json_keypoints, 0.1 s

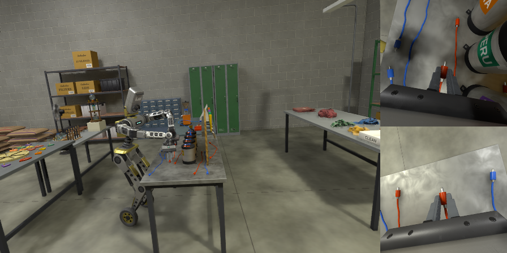R 596 -357 853, 14 -40 -91, -97 -26 -3, 15. L 453 110 847, -9 49 -87, 98 19 0, 15. Base. Camera 1360 -1930 1500, -33 92 -21, 94 32 -7
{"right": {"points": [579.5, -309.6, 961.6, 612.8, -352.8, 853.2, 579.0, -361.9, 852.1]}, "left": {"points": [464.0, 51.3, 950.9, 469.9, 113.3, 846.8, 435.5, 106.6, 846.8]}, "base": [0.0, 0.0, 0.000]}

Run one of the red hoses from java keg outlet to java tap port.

{"right": {"points": [576.1, -308.9, 1003.4, 600.4, -337.8, 889.0, 580.4, -341.9, 887.6]}, "left": {"points": [452.8, 51.7, 984.9, 460.4, 111.8, 880.8, 440.0, 111.0, 880.8]}}
